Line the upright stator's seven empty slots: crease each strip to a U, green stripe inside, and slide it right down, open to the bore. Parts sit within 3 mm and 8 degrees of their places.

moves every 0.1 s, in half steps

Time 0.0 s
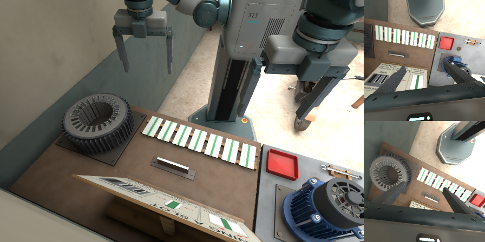C551 R474592379500600500600500496128e433522453 L553581322500600500600500496128e626527364

R503498504 L503498504
R503494504 L504494502
R504484502e500486496 L504484502e494490499
R502468501e500470496 L504470502e494474499
R502452501e500454496 L503454504e494458499
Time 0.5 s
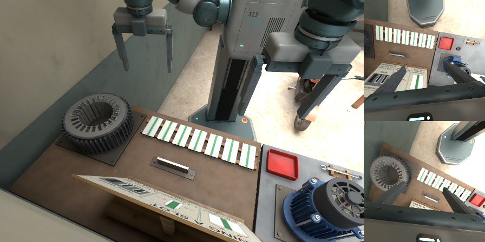C551 R474590378500600500600500496128e433520453 L553578321500600500600500496128e626525364

R503440504e502446496 L503440504e493450501
R503432504e504442497 L503432504e490446502
R503434504e504442497 L503434504e490446502
R502440501e502444496 L503442504e491450500
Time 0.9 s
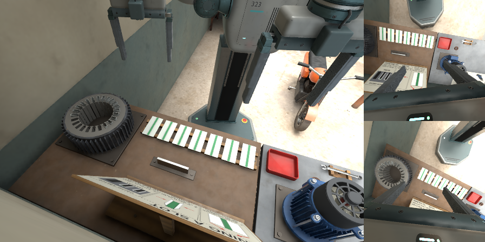C551 R474580379500600500600500496128e433511453 L553568322500600500600500496128e625516364

R502446501e500446496 L502446501e494452499
R502444501e500446496 L502444501e494450499
R503444504e500446496 L504444502e494448499
R503442504e500446496 L503442504e493448501
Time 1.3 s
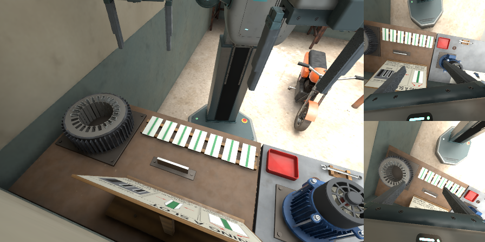C551 R474571378500600500600500496128e433501453 L553559321500600500600500496128e625506364

R503444504e500446496 L503444504e494450499
R504442502e500444496 L503442504e493448501
R504444502e500446496 L503444504e494450499
R504448502e500448496 L504450502e494452499
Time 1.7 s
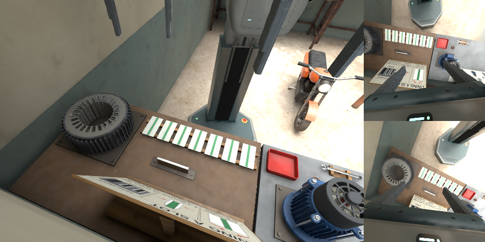C551 R474561378500600500600500496128e433492453 L553549322500600500600500496128e625497364

R503460504e498454495 L504460502e497458496
R501474503 L504476502
hold
hold
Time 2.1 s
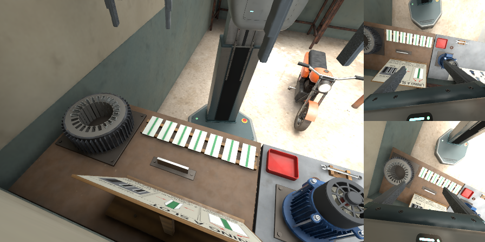C551 R474556379500600500600500496128e433486453 L553545322500600500600500496128e626491364

hold
R504496502
hold
hold
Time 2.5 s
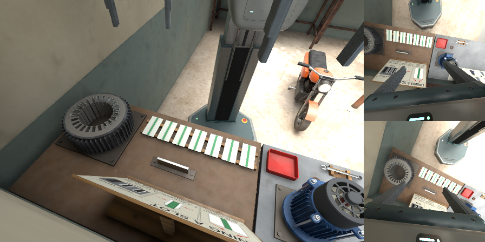C551 R474556378500600500600500496128e433486453 L553545321500600500600500496128e626491364

B500500499
B501502492
B501505480
B502509467
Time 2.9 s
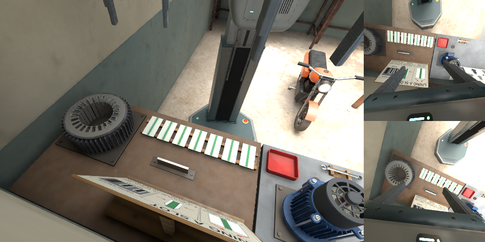C551 R471556382500600501600500492128e434486457 L548545322500600500600500492128e624491362

B503512456
B504514445
B505516435
B506518428
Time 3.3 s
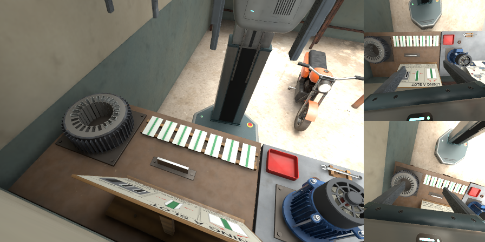C551 R463556400500600500597500476128e437486478 L529544329500600500597500476128e611491356

B506520423
L504498502 B506520420
B507521419
B507520420
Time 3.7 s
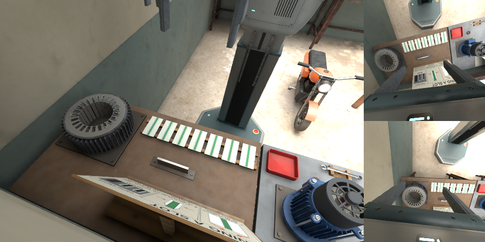C551 R457556427500600500589500455128e449486508 L505544343501600500589500455128e591491351

B506519423
B505518429
B505517436
B504514446
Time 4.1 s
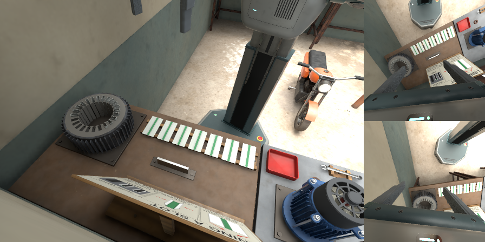C551 R457556451500600500578500438128e466486533 L487544359501600500578499438128e572491350

B503511457
B502508469
B501504481
hold
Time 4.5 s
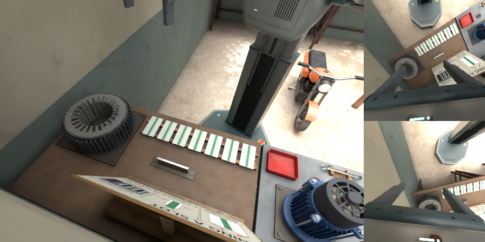C551 R458556461500600500573500432128e475486544 L480544366500600500573500432128e563491351

hold
hold
hold
R517508502498510490500 L510498498
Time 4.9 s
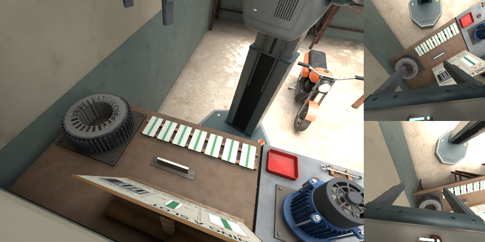C551 R458556461500600500573500432128e475486544 L480544366500600500573500432128e563491351

R532520503497522480495 L518498496500500500496
R549536505495536466500 L529498493500498500500
R562544503494546456495 L540498489500498500495
R574550496493556444500 L553500485500496500500
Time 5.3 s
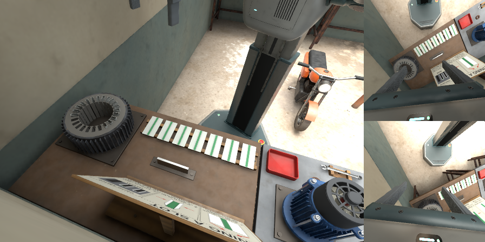C551 R465563461520598495556485418118e474492546 L485545365500600500574499433120e566490347

R583554487492562437495 L565500480500496500493
R589554477492564433500 L576502476500496500500
R587552467493564431495 L584504474500494500493e566492442
R579546460493558435500 L585508475e569492446
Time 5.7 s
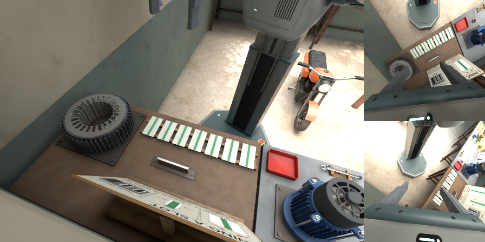C551 R480572457551583478512467406108e470509553 L497545361500600499576499435106e577489338

R568540457493552440500e492612528 L584510474503494499500e567496449
R561536453493548444496e500588522 L584514474503494499491
R557536447495546445500e502562517 L592518471501494498500
R560538437496546444494e497554505 L601524467500492500491
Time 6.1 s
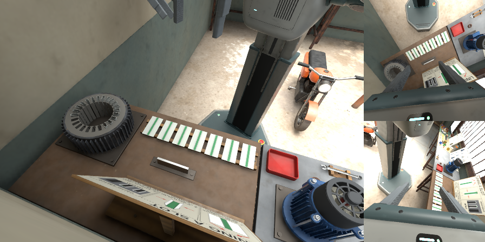C551 R488578450565565460478466409104e470525558 L509548357500600500578500437097e590488329

R563542422494548438500 L611532465501492498500
R565544410494550434494 L612538464501492498490
R566546399494550434500 L611548465501492498500
R566548392496548435495 L608556466501490498489
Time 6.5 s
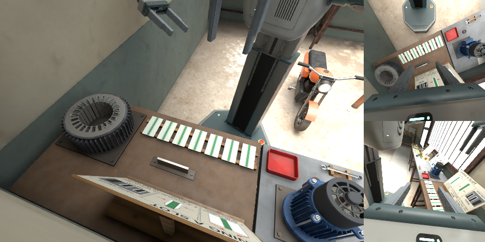C551 R500587433570534437439482423087e469541557 L529555350500600500581500441067e606491319

R567548386496546439500 L605562467500490500500e594534454
R569546385498544443494 L603570468501490498489e591538460
R572544384500540448500 L598578468501490498500e587540464
R574544385502536454495 L594588471501490498489
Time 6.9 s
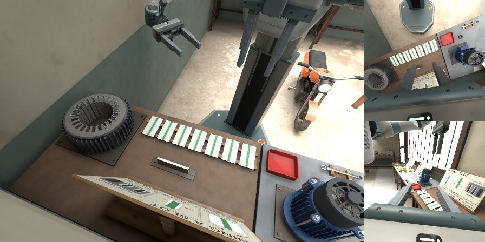C551 R512595414559511420420506441076e472572553 L546568345500600500584500446045e622497312

R574544390503532459500 L586596473500490500500
R573542396505530464496 L581602475500490500490
R572540407507526470500 L573608477500490500500
R569538416509524475497 L567614479500490500497
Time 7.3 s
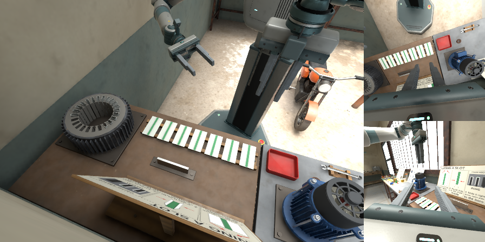C551 R524603396547502412414526456069e475593540 L559586340500600500587500452032e635507306

R567536424508520480500 L558618483500490500500e546566481
R565536428508520484496e466526392 L553622485500490500500
R568540430511518488500e473530380 L547624488500492500500
R576548429515520490495e485540370 L541626490500492500500
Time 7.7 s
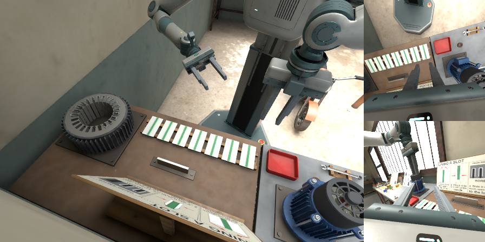C551 R535609383536503407413537467060e471600523 L568607338500600500590500456032e643518303

R583556428518520491500e502554363 L534626491500492500500
R589564429519520494500e521566360 L529626493500492500500
R593570431521520500500 L523622494500492500500
R594576437523522503500 L517618498500492500500
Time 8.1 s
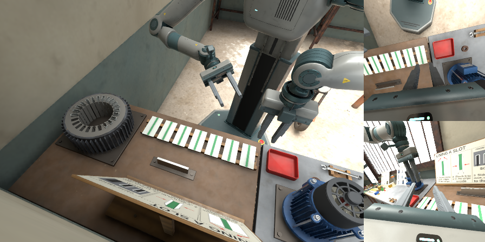C551 R550621371525512404411543482060e474611500 L573628336501600501592500461032e644531302

R592580440525524509500 L513610498499494502500
R590590448527524514500 L512604499499494502500
R588596453527526521500 L506592501499496502500e488554501
R579602460526528527500 L505582503499496502500e483546502
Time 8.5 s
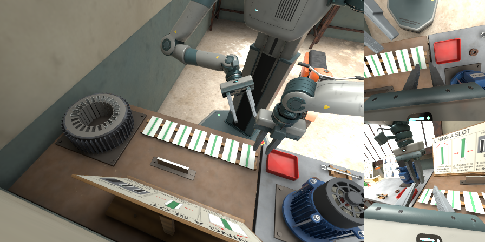C551 R565636361509527404407536502060e490625480 L574646336500600501593500464032e644542302

R570602466528532533500 L503568504500496500500
R556600475526534536500 L502554501
R542588484523532537500 L502538501
R530574491520530535500 L499524502499498502500
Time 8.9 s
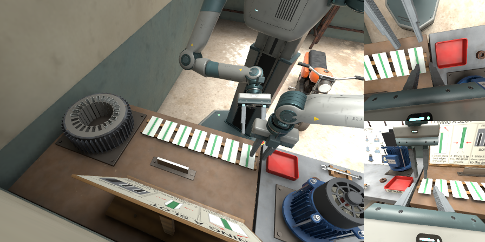C551 R575653356484540410404514523060e514636467 L575656336500600501594500465032e641548302

R515556497516526531500
R508538497513520523500 L498502504
R500524496
R497514492
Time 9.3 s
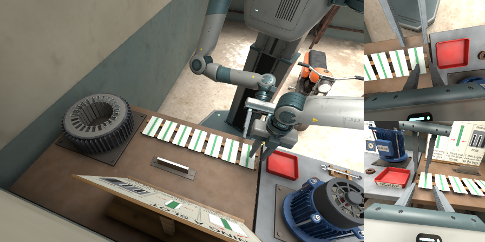C551 R576660355469543415406500534060e528639462 L575657336500600500594500466032e641549302

R495506493
R496502495500500500500
hold
R500500500
R500498500
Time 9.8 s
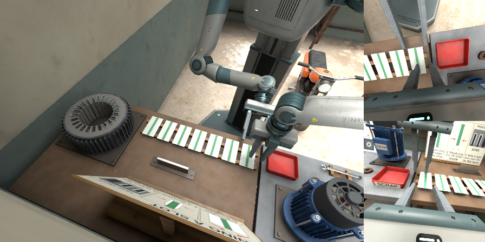C551 R575661354469543415406500534060e528639461 L575657336500600500594500466032e641549302

hold
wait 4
L500496504
R500498504
hold
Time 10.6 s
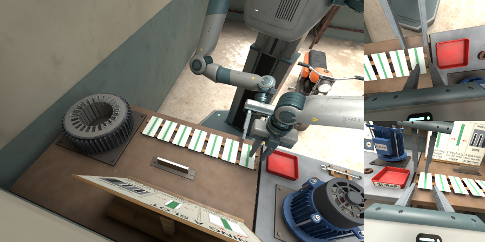C551 R575661354469543415406500534060e528639461 L574656336500600500594500466032e641549302

hold
hold
R495496502497500501500 L501502519497500496500
R491496500 L504508531497500494500
R488502493 L507518538496500491500
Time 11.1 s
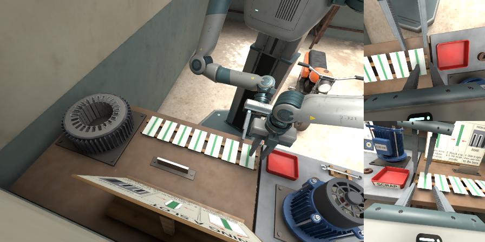C551 R575661354469542415406500534060e528639462 L575657338501600500594499466032e639550302

R490510485 L507524531497500492500
R491516479 L506528519
R493516478 L504528509499500497500
R494510481 L503524504
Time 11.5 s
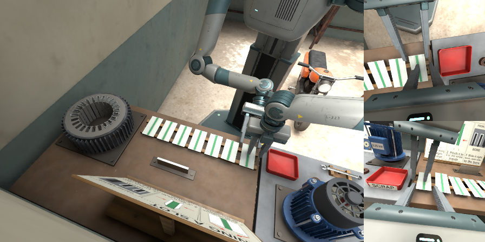C551 R573663351469542415406500534060e527638460 L576662342505600499594495466032e635554303

R495506488 L503518504
hold
R498500499
hold
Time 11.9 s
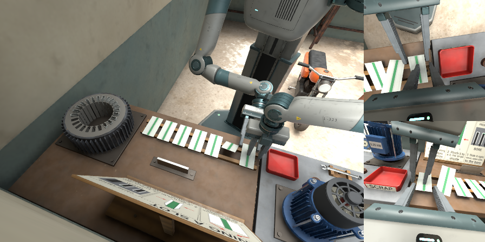C551 R572664349469542415406500534060e527638459 L576663341505600498594495466032e635555303

R500498500500500500495
hold
R499498502500500500495
hold
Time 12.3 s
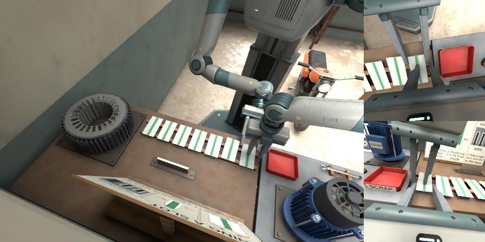C551 R572664349469542415406500534054e527638459 L576663342504600498594495466032e635555303

hold
R499496502
R499492502500500500495
R499488502
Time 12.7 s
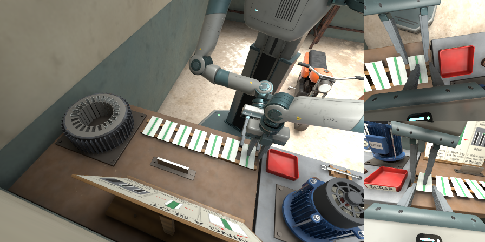C551 R572663349469542415406500534053e527638459 L576663342504600498594495466032e635555303

R499484502
R499482502
R499480502500500500495
hold
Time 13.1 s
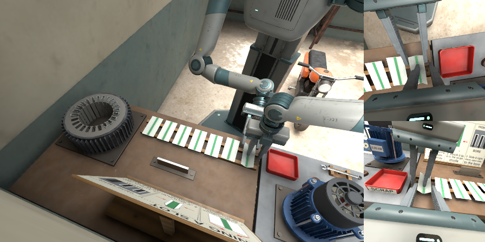C551 R572661349469542415406500534046e527637458 L576663342504600498594495466032e635555303

R499490502500500500495
hold
R501498503500500500497
hold
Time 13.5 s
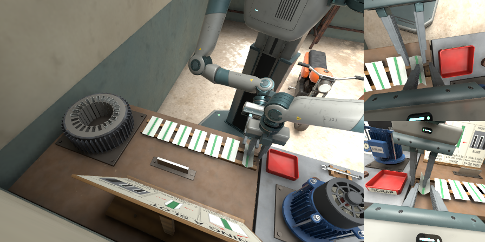C551 R572660349469542415406500534038e527637458 L576663342504600498594495466032e635555303

hold
hold
hold
L499498502500500500500
hold
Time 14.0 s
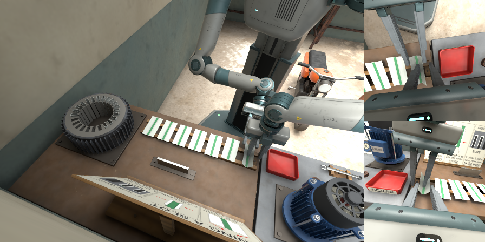C551 R572660349469542415406500534038e527637458 L576663342504600498594495466032e635555303

hold
hold
hold
hold
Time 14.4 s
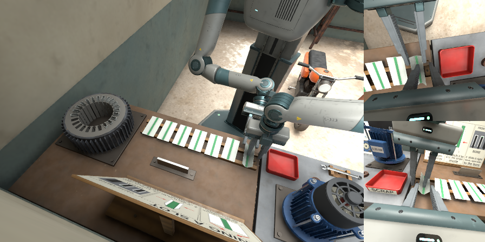C551 R572660349469542415406500534038e527637458 L576663341504600498594495466032e635555303

R499506502500500500504 L502502501
R500514500 L504506502
R500520500500500500497 L504506502499500497500
R500522500 L503502504
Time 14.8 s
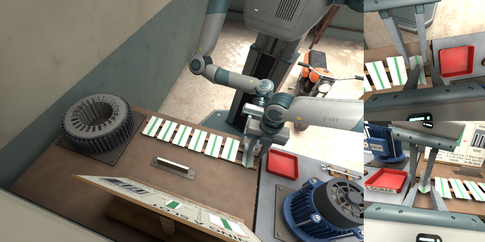C551 R572662349469542415406500534040e527637459 L576663341504600498594495466032e635555303

R500516500 L503490504
L501478503
L501462503500500500500
R501498503500500500492 L498454504500500500492
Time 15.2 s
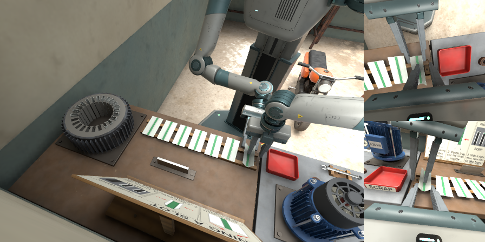C551 R572664348469542415406500534040e527638459 L576661341505600498594495466032e635553303

L487458507502500505500
R500498504500500500492 L475468509504500509492
R499496502 L471482512504500509500
R499494502500500500493 L472492510502500505493
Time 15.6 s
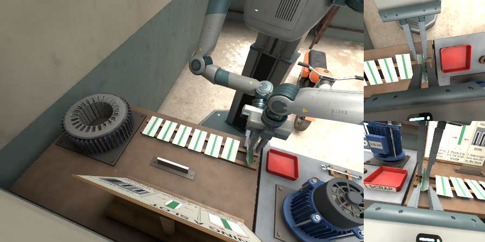C551 R572664349469542415406500534017e527638459 L572655343501600500594499466007e637551302

L482498509
L490500506499500502497
L498498504e496494500
R501498503498500499496 L501498503500500500500
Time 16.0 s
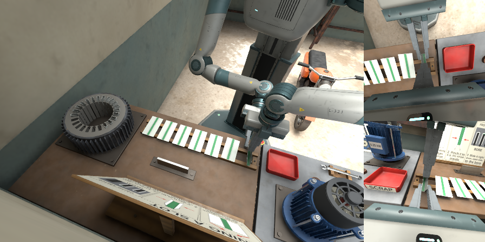C551 R572663349469542415406500534013e527638459 L571655343500600500594500466000e635551302

hold
R499498502500500500497
R499498502
hold
